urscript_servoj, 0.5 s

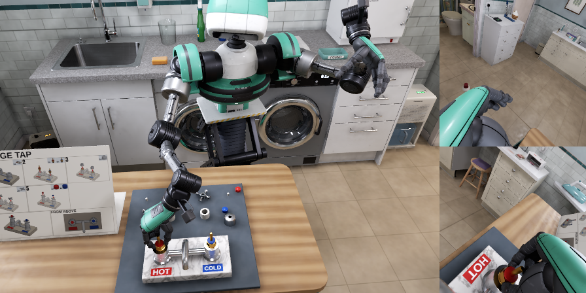R joints 61 27 -26 60 0 -104 87, 619 -429 109, 9 1 -100, 0 -100 -1, 9, tips 13 28 124, 16 62 125, 7 44 66, -9 41 58, -21 40 53. L joints 84 41 -26 107 57 -107 103, 524 192 481, 43 -65 -63, -72 -67 19, 96, tips 15 12 123, 21 -106 124, 4 -106 125, -13 -107 122, -28 -104 102. Torso joints 289. Base. Camera 1210 -414 923, -75 22 -63, 28 96 -1
servoj([1.0606, 0.4766, -0.4491, 1.0465, 0.0024, -1.8121, 1.5165]) # right
rq_move(230) # right
set_thumb([0.013, 0.028, 0.124]) # right
set_index([0.016, 0.062, 0.125]) # right
set_middle([0.007, 0.044, 0.066]) # right
set_ring([-0.009, 0.041, 0.058]) # right
set_little([-0.021, 0.040, 0.053]) # right
servoj([1.4655, 0.7138, -0.4496, 1.8631, 0.9877, -1.8687, 1.7890]) # left
rq_move(0) # left
set_thumb([0.015, 0.012, 0.123]) # left
set_index([0.021, -0.106, 0.124]) # left
set_middle([0.004, -0.106, 0.125]) # left
set_ring([-0.013, -0.107, 0.122]) # left
set_little([-0.028, -0.104, 0.102]) # left
set_torso([0.289])
set_base([0.000, 0.000, 0.0000])

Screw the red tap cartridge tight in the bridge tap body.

servoj([1.2968, 0.3014, -0.4457, 0.5580, -0.1286, -1.8580, 1.8354]) # right
rq_move(255) # right
set_thumb([0.020, 0.058, 0.113]) # right
set_index([0.021, 0.034, 0.112]) # right
set_middle([0.007, 0.045, 0.063]) # right
set_ring([-0.010, 0.041, 0.057]) # right
set_little([-0.021, 0.041, 0.051]) # right
servoj([1.4678, 0.7109, -0.4520, 1.8604, 0.9865, -1.8686, 1.7888]) # left
set_base([0.000, 0.000, 0.0002])
